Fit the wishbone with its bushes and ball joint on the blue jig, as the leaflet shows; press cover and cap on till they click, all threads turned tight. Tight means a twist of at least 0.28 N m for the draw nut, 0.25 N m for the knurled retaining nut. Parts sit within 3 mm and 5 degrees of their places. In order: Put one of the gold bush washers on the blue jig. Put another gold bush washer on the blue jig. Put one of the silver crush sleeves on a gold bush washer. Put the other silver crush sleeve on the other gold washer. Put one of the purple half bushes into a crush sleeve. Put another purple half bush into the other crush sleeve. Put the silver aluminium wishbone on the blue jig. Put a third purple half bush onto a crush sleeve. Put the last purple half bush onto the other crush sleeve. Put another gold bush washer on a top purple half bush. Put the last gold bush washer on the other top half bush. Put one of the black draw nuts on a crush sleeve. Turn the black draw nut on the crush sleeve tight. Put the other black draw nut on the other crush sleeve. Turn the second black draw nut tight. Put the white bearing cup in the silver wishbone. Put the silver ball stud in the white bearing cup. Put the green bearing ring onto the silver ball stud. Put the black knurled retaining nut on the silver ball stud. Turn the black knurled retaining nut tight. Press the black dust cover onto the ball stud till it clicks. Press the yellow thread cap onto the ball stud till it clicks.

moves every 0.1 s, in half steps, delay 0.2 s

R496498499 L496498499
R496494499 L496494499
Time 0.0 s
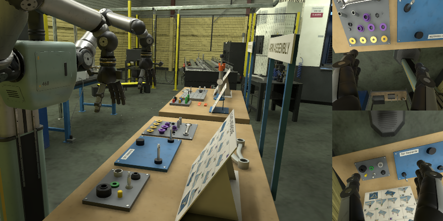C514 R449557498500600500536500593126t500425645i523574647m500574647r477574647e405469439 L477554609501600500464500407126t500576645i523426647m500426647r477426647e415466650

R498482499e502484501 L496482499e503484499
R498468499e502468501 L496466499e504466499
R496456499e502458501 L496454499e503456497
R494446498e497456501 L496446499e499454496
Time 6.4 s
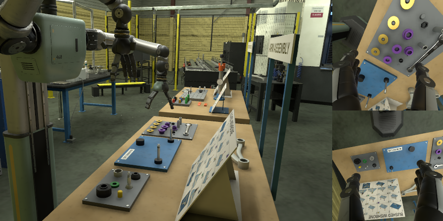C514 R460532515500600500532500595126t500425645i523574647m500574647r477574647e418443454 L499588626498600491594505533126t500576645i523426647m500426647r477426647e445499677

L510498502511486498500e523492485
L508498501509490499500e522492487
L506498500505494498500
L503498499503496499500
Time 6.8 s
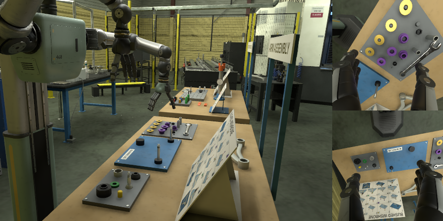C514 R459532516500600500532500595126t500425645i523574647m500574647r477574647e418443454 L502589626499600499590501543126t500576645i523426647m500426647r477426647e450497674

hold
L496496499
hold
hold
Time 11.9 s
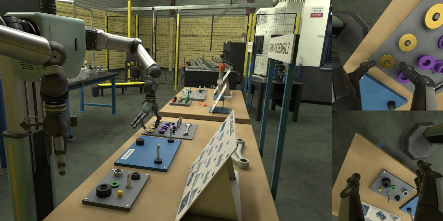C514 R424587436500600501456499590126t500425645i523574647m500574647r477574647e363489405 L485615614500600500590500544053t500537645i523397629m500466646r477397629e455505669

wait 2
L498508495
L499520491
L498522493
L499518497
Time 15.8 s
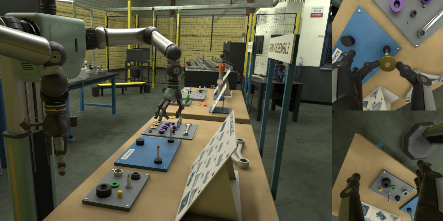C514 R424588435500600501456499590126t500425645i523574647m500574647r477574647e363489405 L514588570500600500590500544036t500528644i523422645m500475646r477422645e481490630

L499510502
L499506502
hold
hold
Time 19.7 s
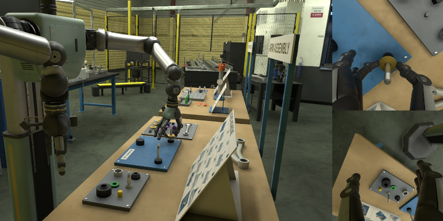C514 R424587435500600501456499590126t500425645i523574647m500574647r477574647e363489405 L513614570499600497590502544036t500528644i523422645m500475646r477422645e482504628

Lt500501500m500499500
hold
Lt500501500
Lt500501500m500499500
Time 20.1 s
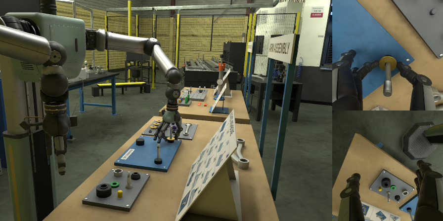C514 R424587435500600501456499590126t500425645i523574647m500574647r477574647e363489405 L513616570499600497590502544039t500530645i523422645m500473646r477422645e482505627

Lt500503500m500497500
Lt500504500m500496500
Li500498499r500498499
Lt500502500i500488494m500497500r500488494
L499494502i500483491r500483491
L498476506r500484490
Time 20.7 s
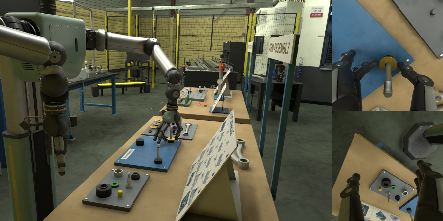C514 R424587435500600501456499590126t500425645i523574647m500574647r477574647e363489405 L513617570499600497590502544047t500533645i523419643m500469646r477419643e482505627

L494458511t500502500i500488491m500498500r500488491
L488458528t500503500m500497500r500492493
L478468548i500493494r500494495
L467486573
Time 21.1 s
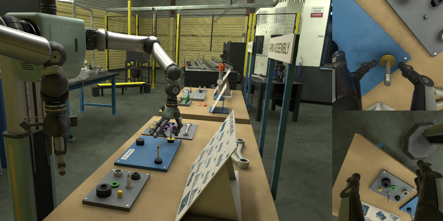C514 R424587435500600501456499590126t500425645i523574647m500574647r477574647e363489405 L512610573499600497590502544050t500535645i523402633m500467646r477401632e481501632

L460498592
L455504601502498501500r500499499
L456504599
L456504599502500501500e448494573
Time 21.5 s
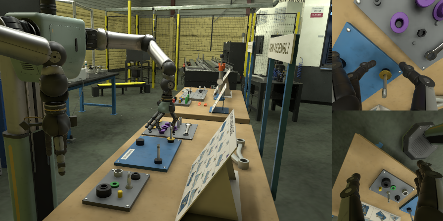C514 R424587436500600501456499590126t500425645i523574647m500574647r477574647e363489405 L504608592500600498589501545053t500536645i523398630m500466646r477398629e473500649

L456504599
L457504595
L456504597502500501500
L460504586
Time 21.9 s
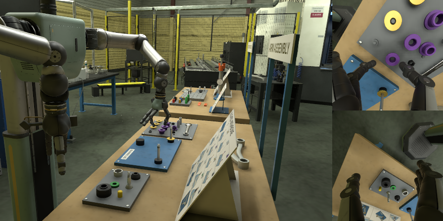C514 R424587435500600501456499590126t500425645i523574647m500574647r477574647e363489405 L495610613500600499589501545053t500536645i523398630m500466646r477397629e459499666

L468508571
L480518544
L491524520
L495518507
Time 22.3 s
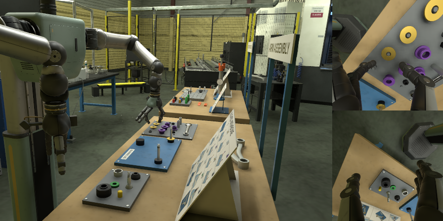C514 R423587436500600501456500590126t500425645i523574647m500574647r477574647e363488405 L489612629500600499589500545053t500536645i523398630m500466646r477397629e447500676

L497508501
hold
hold
hold
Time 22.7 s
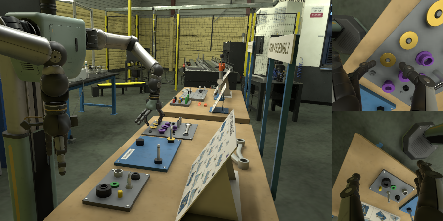C514 R424587436500600501456499590126t500425645i523574647m500574647r477574647e363488405 L489615630500600500589500545053t500536645i523398630m500466646r477397629e448501675

hold
hold
hold
hold
L498500499
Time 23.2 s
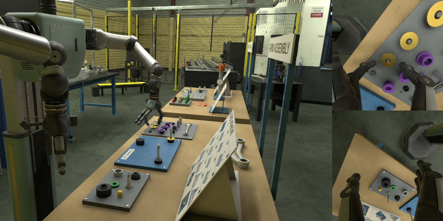C514 R424587436500600501456499590126t500425645i523574647m500574647r477574647e363488405 L489615630500600500589500545053t500536645i523398630m500466646r477397629e448501675

hold
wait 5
L498508499
L497520501
L499522502
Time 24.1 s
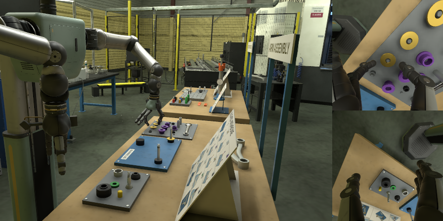C514 R424587436500600501456499590126t500425645i523574647m500574647r477574647e363488405 L489616629500600500589500545053t500536645i523398630m500466646r477397629e448501675

L500520500
L498510499501500498500
L497502501
hold
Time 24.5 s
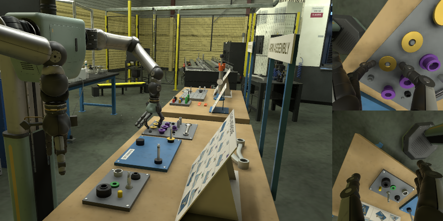C514 R424587436500600501456499590126t500425645i523574647m500574647r477574647e363488405 L489620629500600500589500545053t500536644i523398630m500465646r477397629e450502674

Lt500499500m500501500
Lt500495500m500505500
Lt500492500m500508500
hold
Lt500496500i500501501r500501501
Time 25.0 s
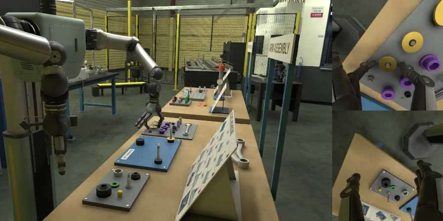C514 R424587436500600501456499590126t500425645i523574647m500574647r477574647e363488405 L489620630500600500589500545047t500533645i523398630m500469646r477397629e450502674

Lt500493499i500505504m500510498r500505504
Lt500490498i500506505m500514497r500506505
Li500506505r500506505
Lt500490498i500506505m500512497r500506505
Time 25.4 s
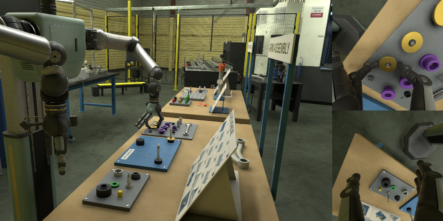C514 R424587436500600501456499590126t500425645i523574647m500574647r477574647e363488405 L489620630501600500589499545037t500529645i523402633m500475646r477401632e450502674

Lt500490498i500506505r500506505
Li500507505m500512497r500507505
L498496499r500507504
L498476499r500507504
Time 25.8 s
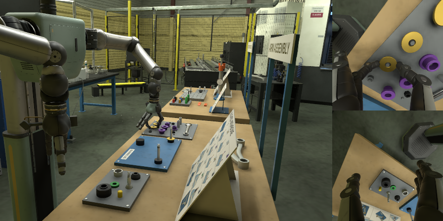C514 R424587436500600501456499590126t500425645i523574647m500574647r477574647e363488405 L489620630501600500589499545036t500528645i523408638m500475646r477408638e450502674

L499454497i500502501r500507504
L499442485i500502501m500513496r500507504
L500442470i500503501r500506503
L505454444i500503502
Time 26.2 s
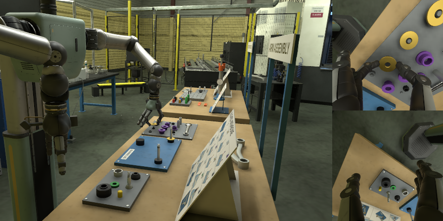C514 R424587436500600501456499590126t500425645i523574647m500574647r477574647e363488405 L489612628501600500589499545036t500528645i523413641m500474646r477417643e447501676

L510470421i500504502r500503501
L509480405i500504502r500503501
L508482401
L508480401i500502501
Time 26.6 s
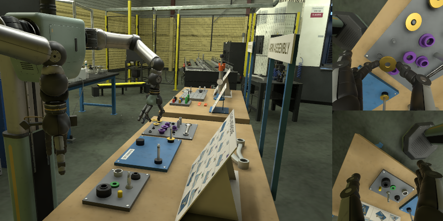C514 R424587436500600501456499590126t500425645i523574647m500574647r477574647e363488405 L490605612500600500589500545036t500528645i523417643m500474646r477422645e456499669

L509478399i500503501
L508480401e565488420
L508482401
L510480402
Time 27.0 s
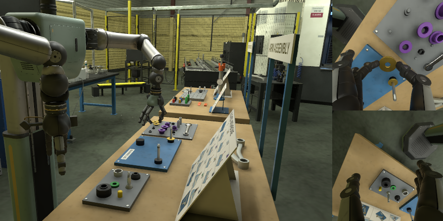C514 R424587436500600501456499590126t500425645i523574647m500574647r477574647e363489405 L492601590500600500589500545036t500528645i523421645m500474646r477423645e470498653

L508480401
L510480402
L508482401e535488404
L508482403501500498500e531470398
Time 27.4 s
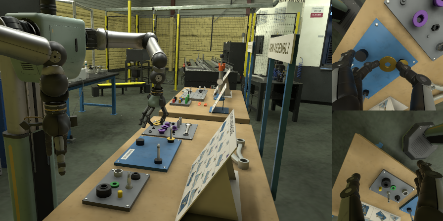C514 R424587435500600501456499590126t500425645i523574647m500574647r477574647e363489405 L494597568500600500589500545036t500528645i523421645m500474646r477423645e480497634

L510480402e523472396
L511478400e516482397
L510480402e509478399
L510478402e503476399
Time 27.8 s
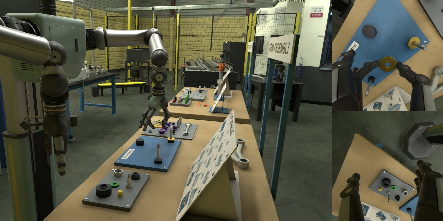C514 R423587435500600501456499590126t500425645i523574647m500574647r477574647e363489405 L496593546500600500589500545036t500528645i523421645m500474646r477423645e485492612

L510480403e495488396
L508480403
L510480403499500497500
L509480410
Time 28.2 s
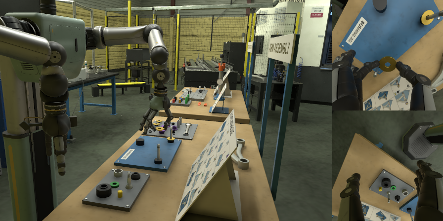C514 R423588435500600501456499590126t500425645i523574647m500574647r477574647e363489405 L498589524499600500589500545036t500528645i523421645m500474646r477423645e484488590

L507486422
L504496442
L502506467
L500512487
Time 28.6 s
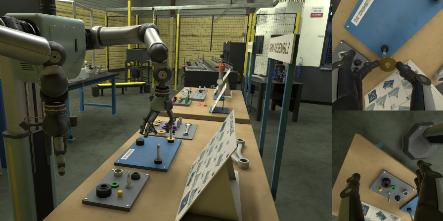C514 R423587435500600501456499590126t500425645i523574647m500574647r477574647e363489405 L499586506500600500589500545036t500528645i523421645m500474646r477423645e480489573

L501514498
L501510503
L499504502
L497500501
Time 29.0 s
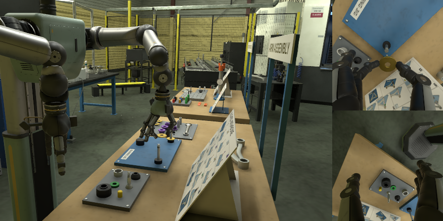C514 R424587435500600501456499590126t500425645i523574647m500574647r477574647e363489405 L500589504500600500589500545036t500528645i523421645m500474646r477423645e479491570

hold
hold
hold
hold
hold
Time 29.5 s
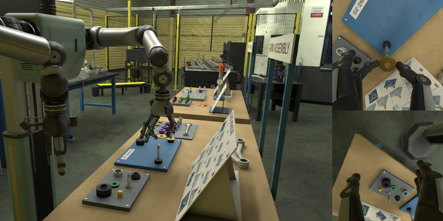C514 R423587435500600501456499590126t500425645i523574647m500574647r477574647e363489405 L500590504500600500589500545036t500528645i523421645m500474646r477423645e479491570

L498498506
L497498508
hold
hold
hold
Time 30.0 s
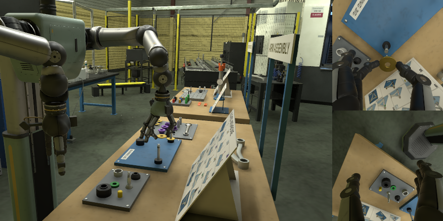C514 R424587435500600501456499590126t500425645i523574647m500574647r477574647e363489405 L500590504500600500589500545036t500528645i523421645m500474646r477423645e479491571

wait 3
L490510511496500499500
L483522517494500500500
L484528520494500500500
L488528517494500500500
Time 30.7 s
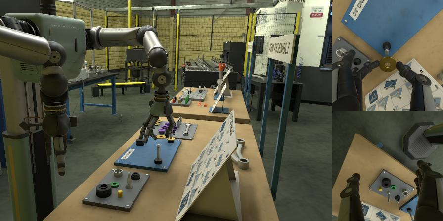C514 R423587435500600501456499590126t500425645i523574647m500574647r477574647e363489405 L498592506500600498589501545036t500528645i523421645m500474646r477423645e481493574

L490526509
L494520504
L497512501
L499506502
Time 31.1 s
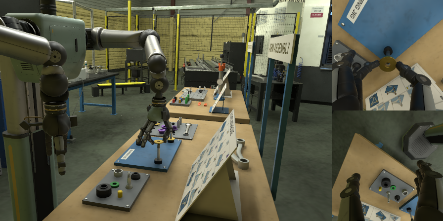C514 R424587435500600501456499590126t500425645i523574647m500574647r477574647e363489405 L497598507500600495589502545036t500528645i523421645m500474646r477423645e482496577

hold
hold
hold
hold
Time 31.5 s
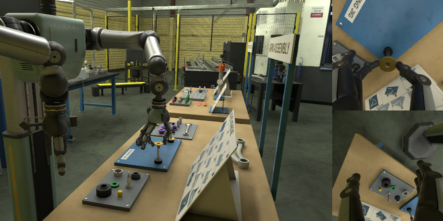C514 R423587435500600501456499590126t500425645i523574647m500574647r477574647e363489405 L497599507500600495589502545036t500528645i523421645m500474646r477423645e482497577

hold
L497500503
L497502503
L497504503
L499504502
L499504502
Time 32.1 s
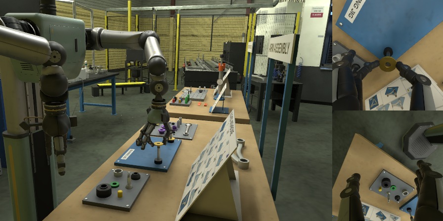C514 R423587435500600501456499590126t500425645i523574647m500574647r477574647e363489405 L497599507500600495589502545036t500528645i523421645m500474646r477423645e482497577

L497504503
hold
hold
hold
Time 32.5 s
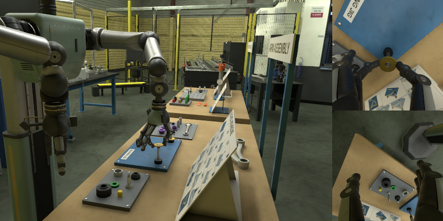C514 R424587435500600501456499590126t500425645i523574647m500574647r477574647e363489405 L497601507500600495589502545036t500528645i523421645m500475646r477423645e482498577

L499512504
L499528504
L497536503e494518487
L497538503
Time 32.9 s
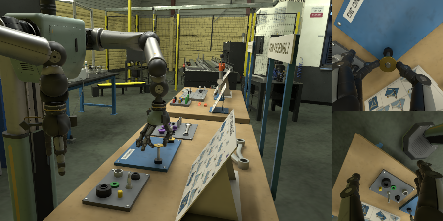C514 R423587435500600501456499590126t500425645i523574647m500574647r477574647e363489405 L497603507500600495589502545036t500528645i523421645m500475646r477423645e482500577

L497538503
L497538503
L497534503
L497530503t500493498i500501500m500510497
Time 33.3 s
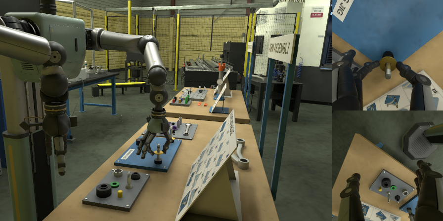C514 R424587435500600501456499590126t500425645i523574647m500574647r477574647e363489405 L497611507500600495589502545036t500528645i523421645m500475646r477423645e481505574

L497516503t500498499m500503499
L497504503t500501500i500499500m500499500
Li500499500
Lm500499500
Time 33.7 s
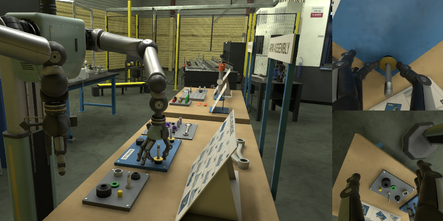C514 R424587435500600501456499590126t500425645i523574647m500574647r477574647e363489405 L497616507500600495589502545037t500529645i523422645m500474646r477423645e480508574

Lt500501500m500499500
Lt500503500m500497500
Lt500504500m500496500
Lt500504500
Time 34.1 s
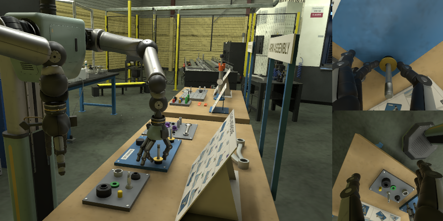C514 R424587435500600501456499590126t500425645i523574647m500574647r477574647e363489405 L496617507500600495589502545040t500531645i523421645m500473646r477423645e480508574

Lt500502500i500490495m500497500r500490495
L499494502i500486492r500486492
L499476502i500483489r500486492
L499452504i500488491r500487492
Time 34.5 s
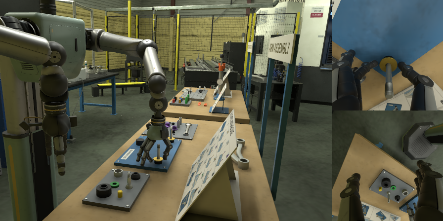C514 R423587435500600501456499590126t500425645i523574647m500574647r477574647e363489405 L496617507500600495589502545047t500534645i523416642m500469646r477418643e480507574

L501428504i500490492r500490493
L499414508t500498500i500493494m500501500r500491493
L502416524t500495500m500504500r500494495
L506428543e510452542
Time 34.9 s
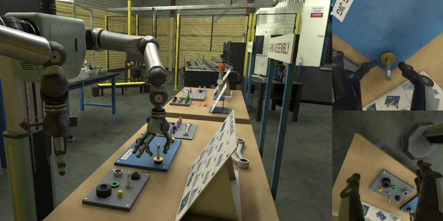C514 R424587435500600501456499590126t500425645i523574647m500574647r477574647e363489405 L497605508501600495589502545048t500534645i523401632m500468646r477402633e482499577

L512454566t500495500m500504501e512462560
L517476587502498501500t500495500m500504501
L519494599t500495500m500504500
L520504603501498503500t500498499
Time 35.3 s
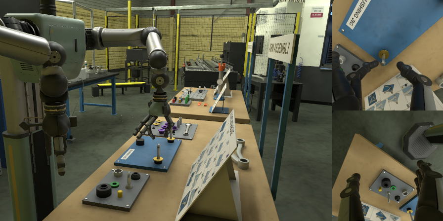C514 R423587435500600501456499590126t500425645i523574647m500574647r477574647e363489405 L499592518501600495589501545039t500529645i523398629m500472647r477397629e485491591

L520508603501496503500t500495499i500501502m500508498r500502502
L518508602t500499500i500499500m500501500r500501500
L518508602502498501500t500497500i500501501m500505499r500501501e493492578
L520506603t500500501i500500499m500498501r500499499
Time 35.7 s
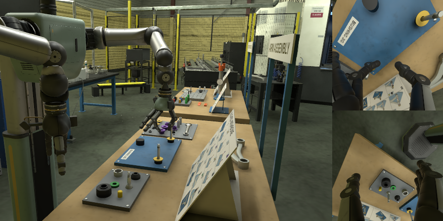C514 R424587435500600501456499590126t500425645i523574647m500574647r477574647e363489405 L504593540500600496588502547029t500525644i523398629m500478646r477398630e485491611

L521506601502498501500r500497497
L520508603
L521508601500498500500i500498498
L519508600502496501500r500497497
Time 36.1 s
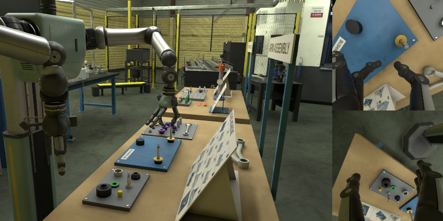C514 R423587435500600501456499590126t500425645i523574647m500574647r477574647e363489405 L509595562500600497588501548029t500524645i523401632m500478647r477399631e482490627

L518508602i500498498
L518506602e473498556
Re506498500 L519506600500498500500i500498498e473496550
L519506599
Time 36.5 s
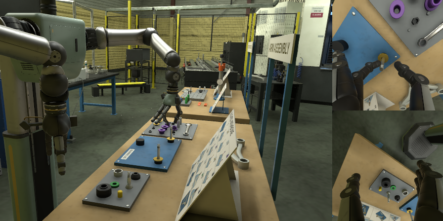C514 R424587435500600501456499590126t500425645i523574647m500574647r477574647e363489405 L514597584500600498587501550030t500524645i523403634m500477647r477400631e476490642

L521508601503498499500
L519510600503496499500
L519506599502496501500e476518538
L519506599
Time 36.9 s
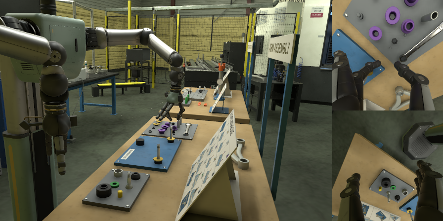C514 R424587436500600501456499590126t500425645i523574647m500574647r477574647e363489405 L519599606500600499586500551030t500524645i523404635m500477647r477400631e470491653

L519508599
L518508596503498499500
L514514578
L510522559
